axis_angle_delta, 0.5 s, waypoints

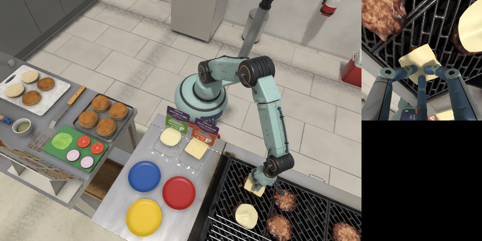R 556 2 74, 0 0 -100, -35 -94 0, 15, tips 0 -19 144, 12 7 143, -12 8 143. Base. Camera 727 -507 1121, -49 24 -84, 36 93 5

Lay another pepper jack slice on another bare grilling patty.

position: -7.0 -4.4 4.8; rotation: -0.75 0.02 -0.66 0.5; gripper: 4.6; thumb: 0.0 -1.2 0.2; index: 1.5 0.9 0.4; middle: -1.4 0.8 0.4
base: 0.0 0.0 0.0
